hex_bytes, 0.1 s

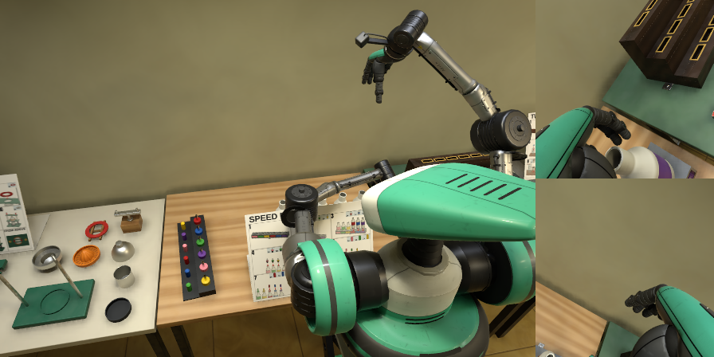R 296 444 890, 0 100 0, -7 0 100, 96, tips 15 -12 123, 21 106 124, 4 106 125, -13 107 122, -28 104 102. L 430 907 936, 0 100 0, -34 0 -94, 62, tips 14 -7 124, 24 -84 126, 7 -85 126, -10 -42 57, -22 -41 51. Base. Camera 1049, 0 66 75, 100 0 0

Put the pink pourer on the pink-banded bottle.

8008008008008008000008008008008008008008008008008008008008008008007AA8297097FD7FD8894D78008008008008008008008008008017FC7F0800800800800800800
